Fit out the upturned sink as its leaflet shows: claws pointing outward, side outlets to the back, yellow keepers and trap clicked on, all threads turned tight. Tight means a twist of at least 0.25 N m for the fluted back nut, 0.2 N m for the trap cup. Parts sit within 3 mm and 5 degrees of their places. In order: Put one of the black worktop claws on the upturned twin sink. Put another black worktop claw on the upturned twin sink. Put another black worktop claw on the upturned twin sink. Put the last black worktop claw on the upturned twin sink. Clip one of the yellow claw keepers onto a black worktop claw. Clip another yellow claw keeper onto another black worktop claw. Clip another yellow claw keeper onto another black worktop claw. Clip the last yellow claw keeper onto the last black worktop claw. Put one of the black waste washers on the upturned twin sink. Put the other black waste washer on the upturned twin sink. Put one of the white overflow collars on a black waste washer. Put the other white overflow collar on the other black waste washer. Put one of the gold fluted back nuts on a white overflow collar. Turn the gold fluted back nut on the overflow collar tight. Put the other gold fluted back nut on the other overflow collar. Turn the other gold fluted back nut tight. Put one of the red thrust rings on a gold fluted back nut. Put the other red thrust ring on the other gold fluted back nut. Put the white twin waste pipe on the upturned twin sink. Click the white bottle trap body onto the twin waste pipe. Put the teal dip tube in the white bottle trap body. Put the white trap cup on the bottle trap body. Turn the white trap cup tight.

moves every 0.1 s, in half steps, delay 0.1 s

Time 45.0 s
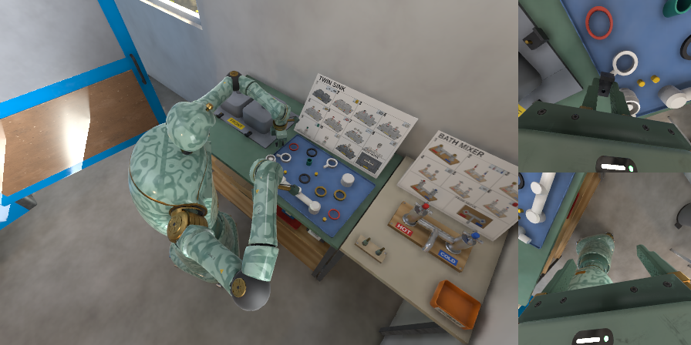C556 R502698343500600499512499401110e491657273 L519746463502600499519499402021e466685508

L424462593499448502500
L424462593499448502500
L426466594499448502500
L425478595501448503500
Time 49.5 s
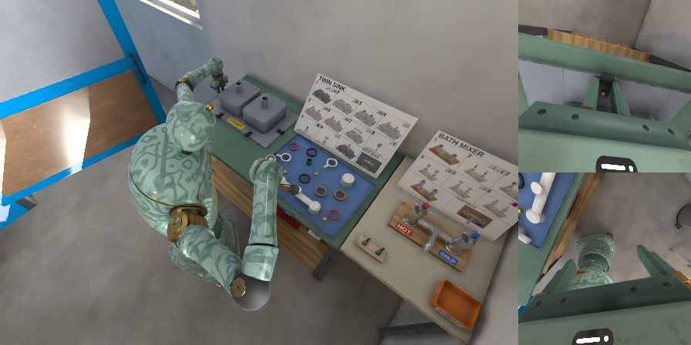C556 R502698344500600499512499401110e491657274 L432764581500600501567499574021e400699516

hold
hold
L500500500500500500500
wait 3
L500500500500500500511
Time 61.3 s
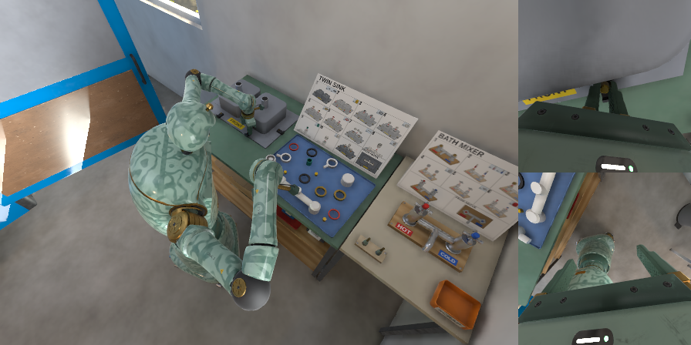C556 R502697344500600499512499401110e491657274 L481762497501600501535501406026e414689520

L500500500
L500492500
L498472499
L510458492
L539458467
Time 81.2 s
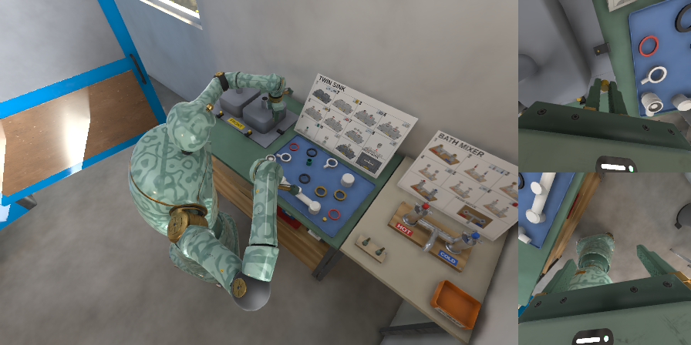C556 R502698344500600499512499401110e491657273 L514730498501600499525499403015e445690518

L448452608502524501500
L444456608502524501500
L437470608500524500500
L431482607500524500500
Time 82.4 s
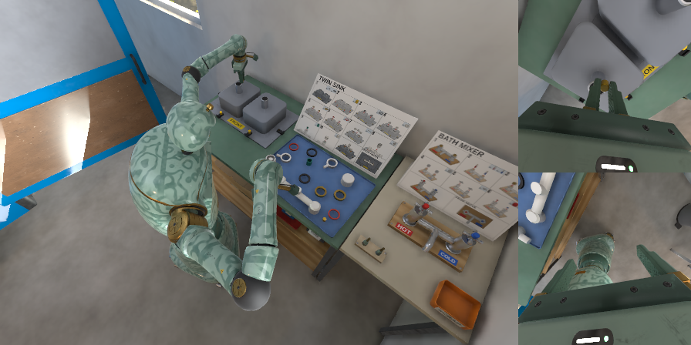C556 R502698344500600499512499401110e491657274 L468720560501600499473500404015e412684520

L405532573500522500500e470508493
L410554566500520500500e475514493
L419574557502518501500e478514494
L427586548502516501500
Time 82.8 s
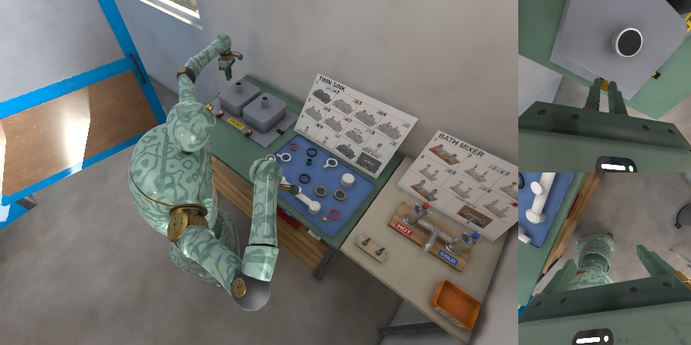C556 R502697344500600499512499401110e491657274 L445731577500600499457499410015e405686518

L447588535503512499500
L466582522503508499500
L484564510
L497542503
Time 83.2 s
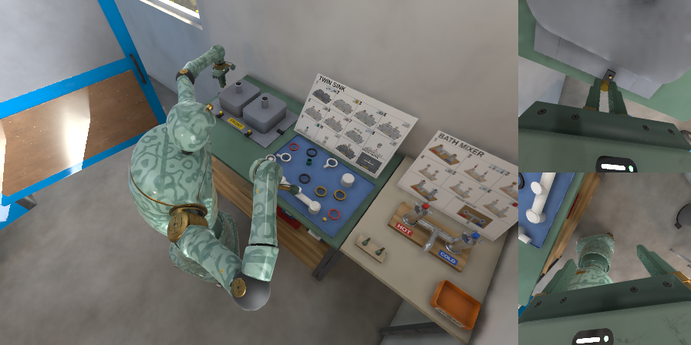C556 R502697344500600499512499401110e491657274 L436749582500600499451500413015e404688518

L501528498
L501518498
hold
L500502500
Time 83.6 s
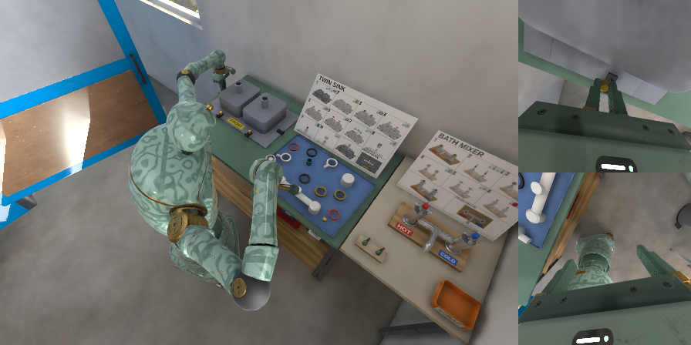C556 R502698344500600499512499401110e492657274 L436753582500600500451500413015e404688518

hold
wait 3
L501498498
hold
hold
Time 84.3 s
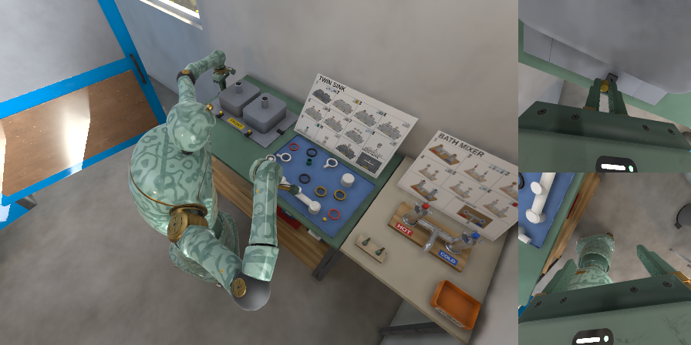C556 R502698344500600499512499401110e492657274 L437753582500600500451500413015e404688518

L498500499
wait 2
L491506491
L483514484501500503500
L483512484
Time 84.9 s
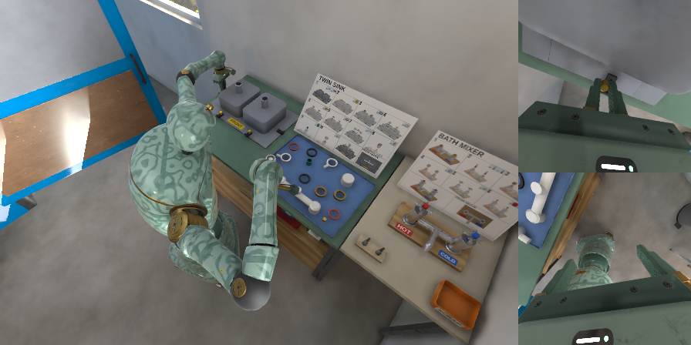C556 R502698344500600499512499401110e492657274 L436754581500600500451500413015e402688518

L490508489
L494510493
L496514498
L500516500
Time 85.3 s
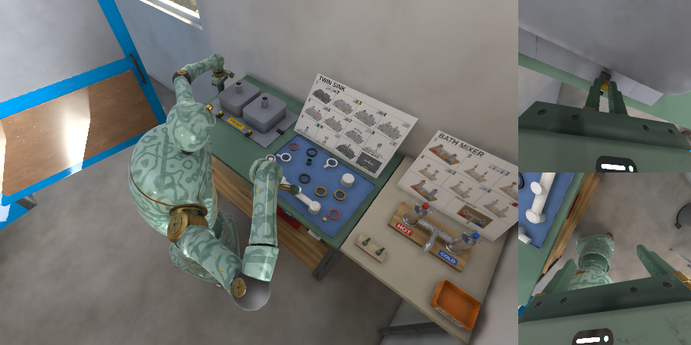C556 R502698344500600499512499401110e492657274 L434757579499600500451500413015e400688517

L500518500
L498512499
hold
hold
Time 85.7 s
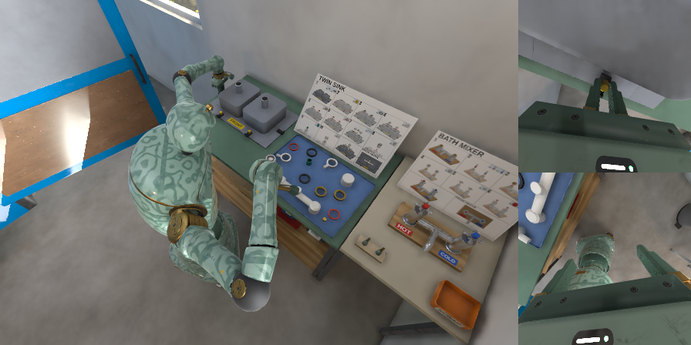C556 R502698343500600499512499401110e492657273 L434758579500600501451501413015e400688517

L498498499e496510498
L499482497e493506497
L500482500e498498499
L499488502500500500500
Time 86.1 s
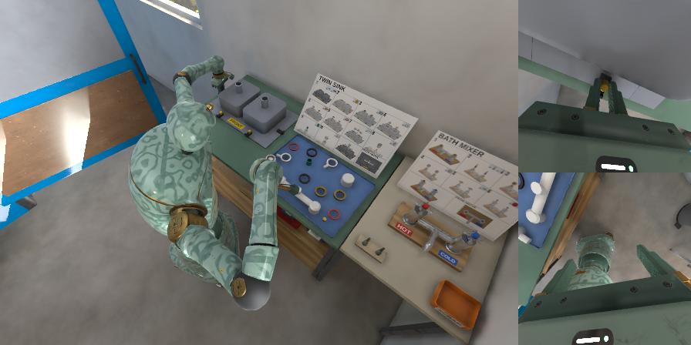C556 R502697344500600499512499401110e491657274 L433758579499600500451500413015e399689517

L501496503
L500502500
L500512500
L498516499
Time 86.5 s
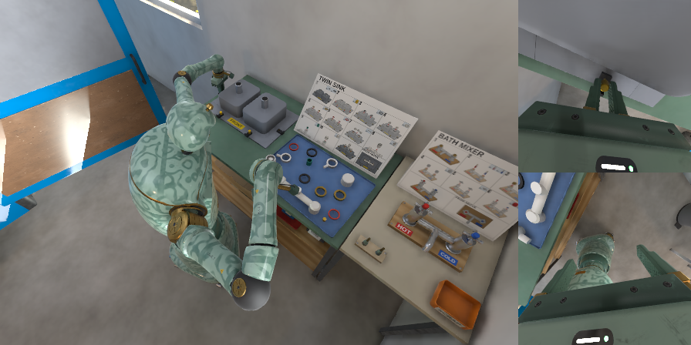C556 R502698344500600499512499401110e491657274 L434757579499600500451500413015e400689517

L498512499
hold
hold
hold
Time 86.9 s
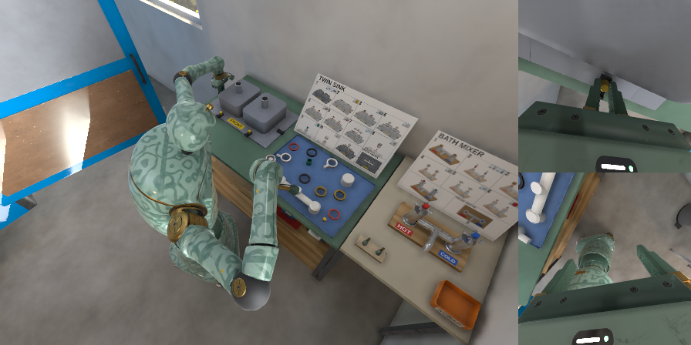C556 R502698344500600499512499401110e491657273 L434760579499600500451500413015e400689517

L500514500
L500528500
L500530500
L499536502
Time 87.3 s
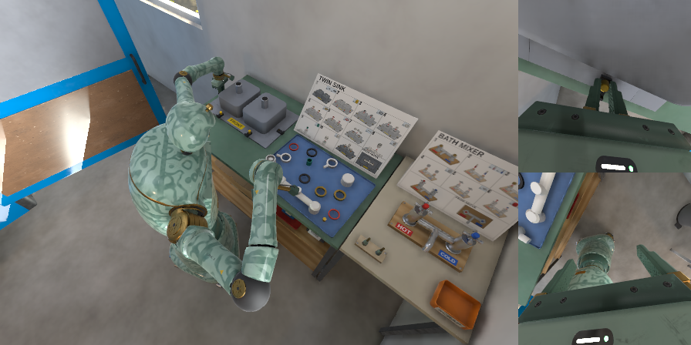C556 R502698343500600499512499401110e491657274 L434760579500600501451501413015e401689517

hold
hold
L499514502
L499500502
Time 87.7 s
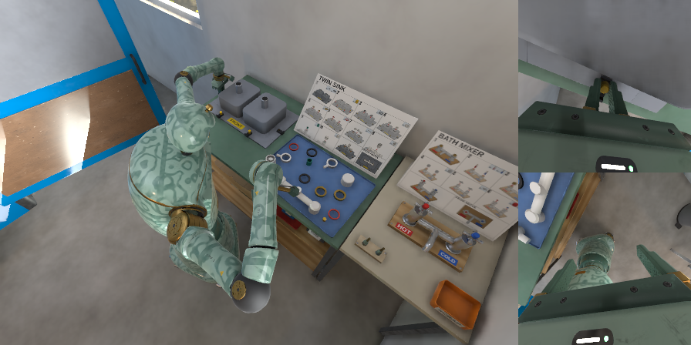C556 R502698343500600499512499401110e492657274 L434762579500600501451500413015e402690518

L499496502
hold
hold
hold
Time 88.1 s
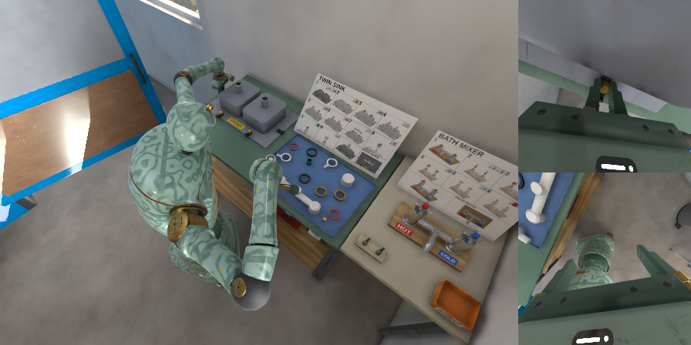C556 R502697343500600499512499401110e491657274 L434762579500600500451500413015e401689517

L500500500
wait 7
L500500500500500500511
hold
hold
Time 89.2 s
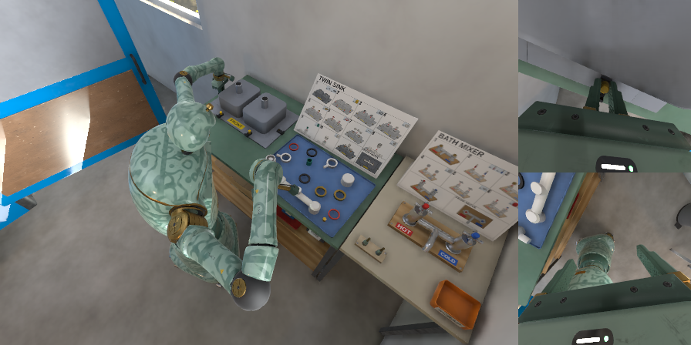C556 R502697343500600499512499401110e491657274 L434761579500600500451500413026e401689517

hold
hold
L498478499
L500442500
L509410495
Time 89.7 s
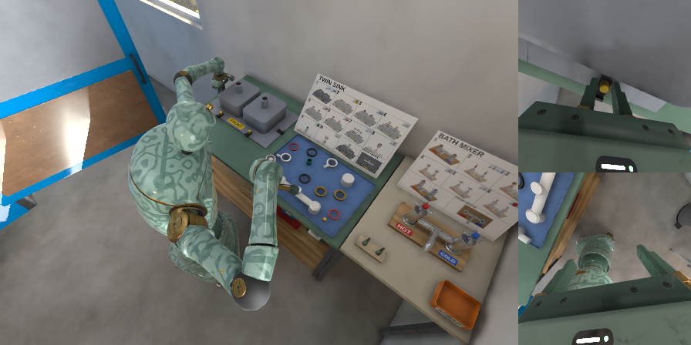C556 R502698344500600499512499401110e491657274 L434758579499600500451500413026e399688517

L524392487500498500500
L543390474500496500500
L561398464500494500500
L575410453499494502500
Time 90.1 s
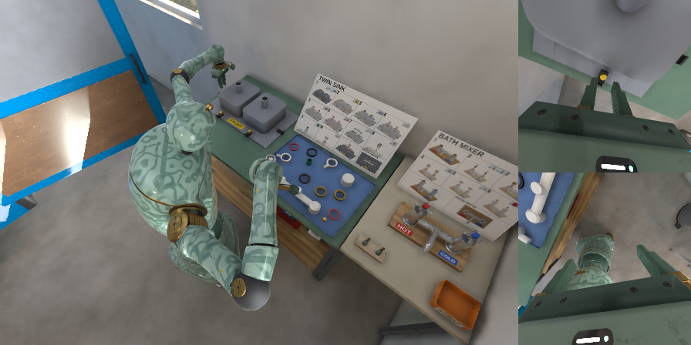C556 R502698344500600499512499401110e492657274 L440736575500600501453501412026e399684517

L585426444499494502500
L595448436498492499500e535500510
L599472429498490499500e542508513
L601490423498490499500
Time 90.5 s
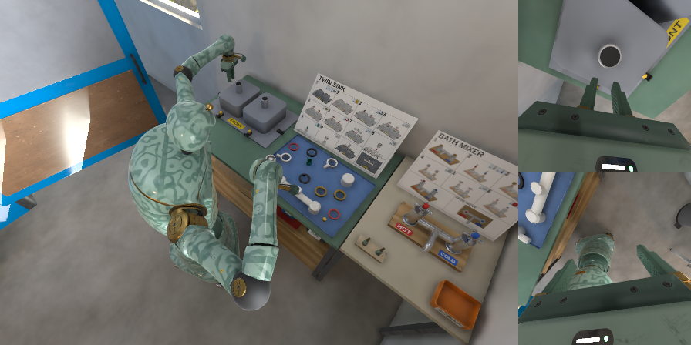C556 R502698344500600499512499401110e491657274 L459722563500600501458501409026e406683519

L600498421500490500500
L598500415500490500500
L595498414498490499503
L591498412498490499500
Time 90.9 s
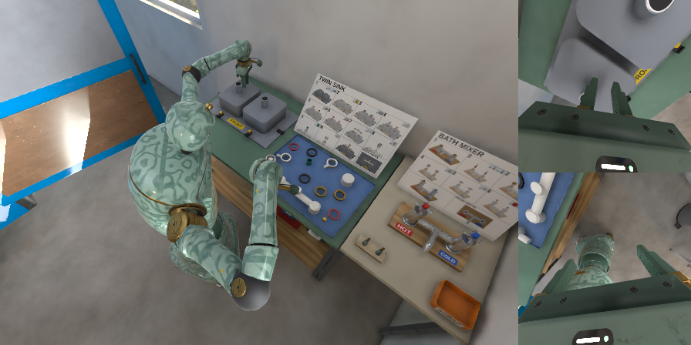C556 R502698344500600499512499401110e491657274 L481722546499600501465501406026e417685520

L590498409498490499500
L585500407498490499500
L582500403500490500500
L578502402500490500500
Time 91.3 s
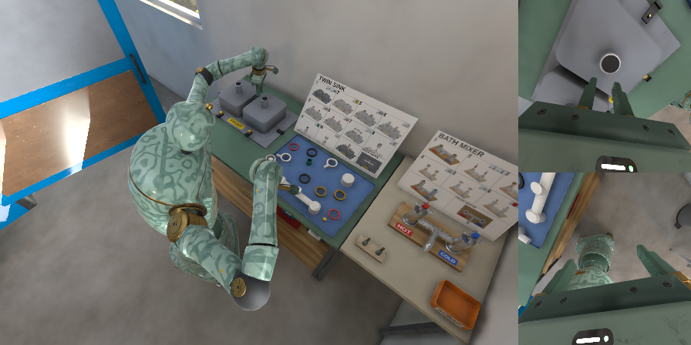C556 R502698344500600499512499401110e491657274 L500722526499600501472500404029e434688520

L575508400500490500500
L573516399498490499500
L569522398498490499500
L565522393501490498500
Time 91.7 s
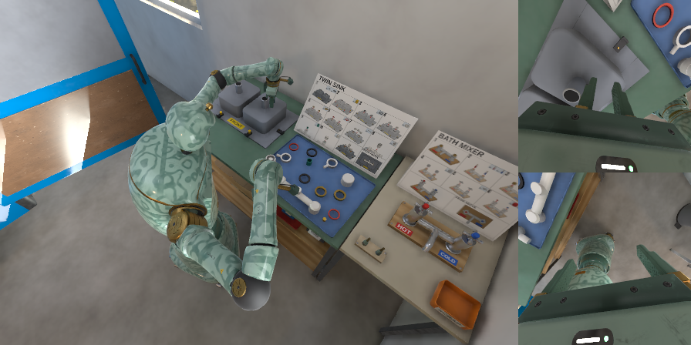C556 R502698344500600499512499401110e491657274 L514724507499600501478500402029e447690517

L560520393501490498500
L556522392498490499500
L554522388498490499500
L552522387501490498500
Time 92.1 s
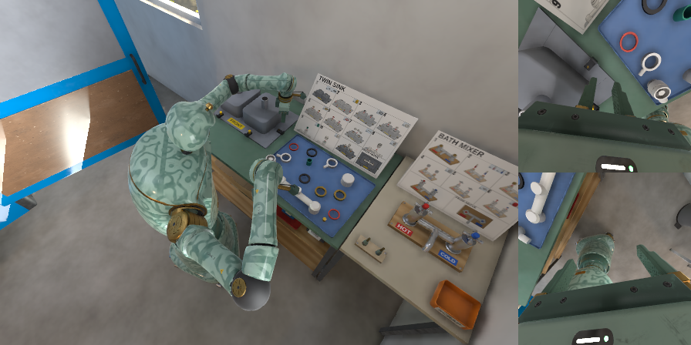C556 R502698344500600499512499401110e491657274 L530730481499600500487500401029e468692507

L547522388501490498500e572514443
L545522384498490499500e571516436
L540522384498492499500
L537520381499492497500
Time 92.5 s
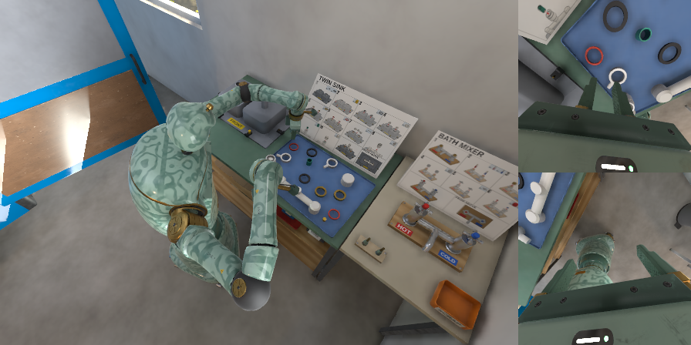C556 R502698343500600499512499401110e492657274 L539734459499600501494501400029e480694497

L535520382499490497500
L531522384498490499500
L528520387500492500500e545512411
L523516398501492498500
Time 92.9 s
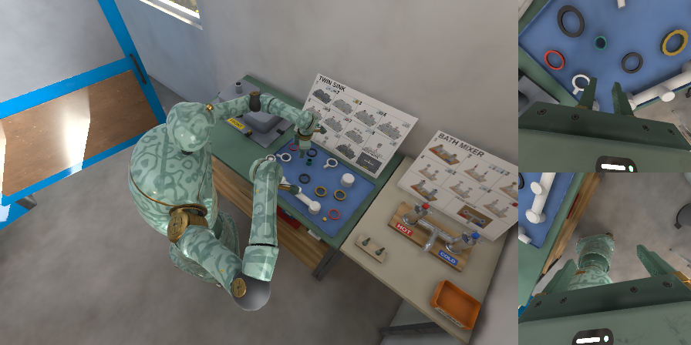C556 R502698343500600499512499401110e492657274 L546739434499600500500500400029e492695479

L516514413499494497500
L511510437499496497500
L507506461
L504504478498498499500
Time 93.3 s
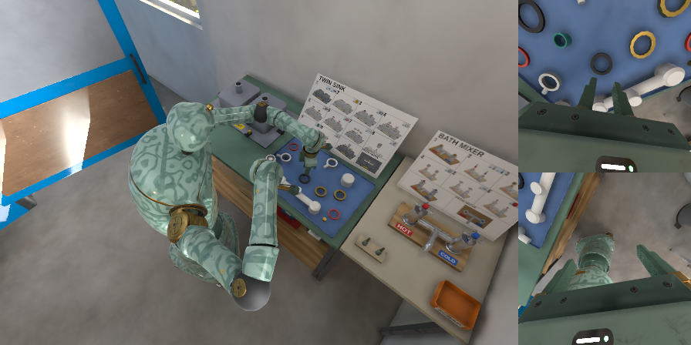C556 R502698343500600499512499401110e492657274 L551742414499600501505501400029e499696462

hold
hold
hold
hold
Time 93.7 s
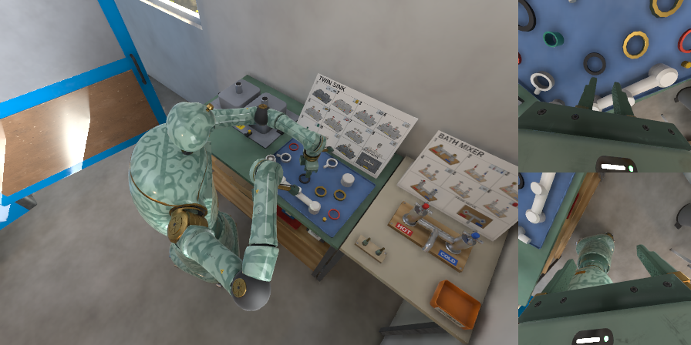C556 R502698343500600499512499401110e491657274 L551743412500600500506500400029e499696461

hold
L497498501
hold
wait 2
B501498497
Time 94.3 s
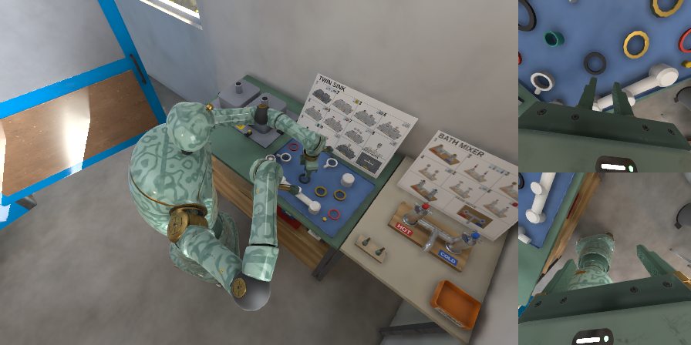C556 R502698343500600499512499401110e491657274 L551743412500600500506500400029e499696461

B505494488
B510488478
B514483468
B517479461
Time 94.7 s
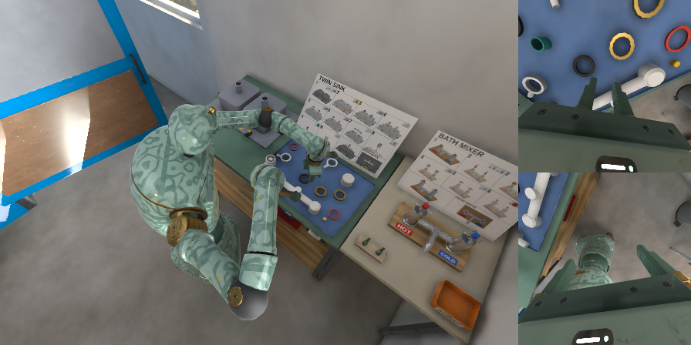C556 R503697336500600499508499400110e490657268 L555743402500600500501500400029e504696456

B518477457
B517478459
B516480463
B513484470
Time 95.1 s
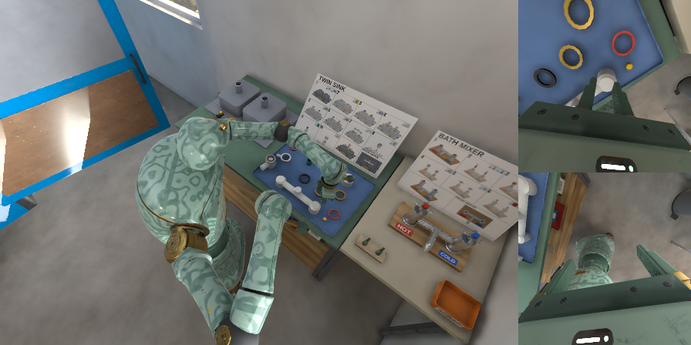C556 R506698313500600499494499400110e483657246 L566743371500600500488500401029e525696430

B509489480
B504495490
L498498504
hold
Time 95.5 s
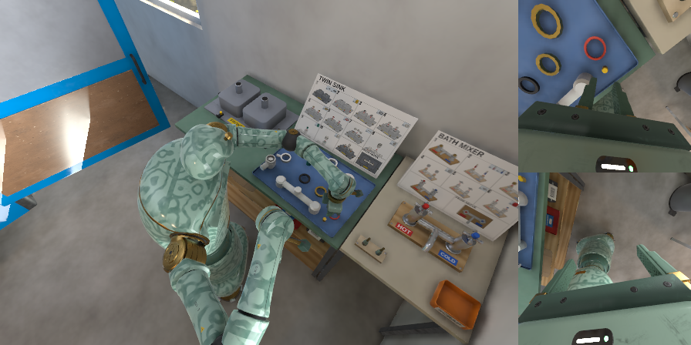C556 R506698307500600499490499400110e481657241 L569743363499600500484500401029e529696423

hold
hold
hold
hold
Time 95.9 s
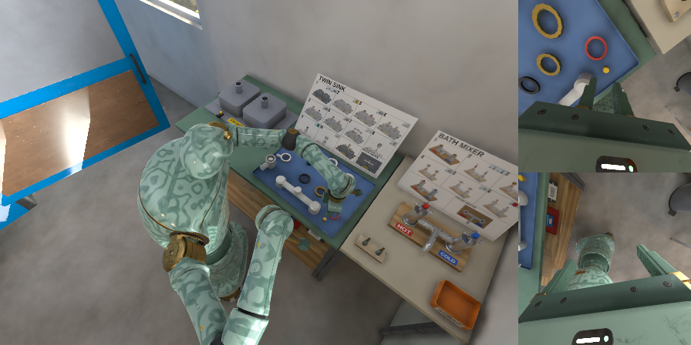C556 R506698307500600499490499400110e481657241 L569743363500600500484500401029e529696423

L498518499
L499540497
L499556497
L499560497
